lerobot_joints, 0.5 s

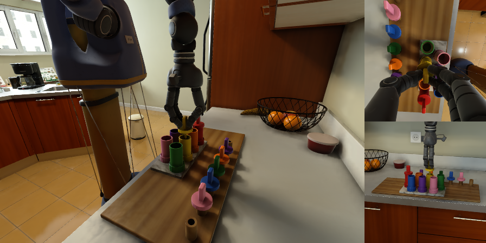R joints -26 121 0 122 -52 9 -30, 545 -571 167, 1 0 -100, -95 30 -1, 7, tips 0 -15 177, 15 14 178, -15 15 178. Torso joints 844. Base. Camera 616 -1074 365, -15 92 -37, 99 15 -2
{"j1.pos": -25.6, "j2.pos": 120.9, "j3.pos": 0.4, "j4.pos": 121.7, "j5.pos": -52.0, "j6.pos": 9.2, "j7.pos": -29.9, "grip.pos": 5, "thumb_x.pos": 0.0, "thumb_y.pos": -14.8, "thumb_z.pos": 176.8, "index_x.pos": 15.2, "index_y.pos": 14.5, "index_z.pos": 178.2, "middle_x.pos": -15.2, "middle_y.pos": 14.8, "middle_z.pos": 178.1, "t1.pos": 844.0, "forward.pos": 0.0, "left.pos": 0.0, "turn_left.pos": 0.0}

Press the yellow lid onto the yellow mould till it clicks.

{"j1.pos": -27.5, "j2.pos": 120.6, "j3.pos": 0.7, "j4.pos": 121.5, "j5.pos": -51.2, "j6.pos": 7.8, "j7.pos": -29.9, "grip.pos": 0, "thumb_x.pos": 0.0, "thumb_y.pos": -9.4, "thumb_z.pos": 174.7, "index_x.pos": 15.2, "index_y.pos": 10.2, "index_z.pos": 176.8, "middle_x.pos": -15.2, "middle_y.pos": 11.5, "middle_z.pos": 177.1, "t1.pos": 844.1, "forward.pos": 0.0, "left.pos": 0.0, "turn_left.pos": 0.0}
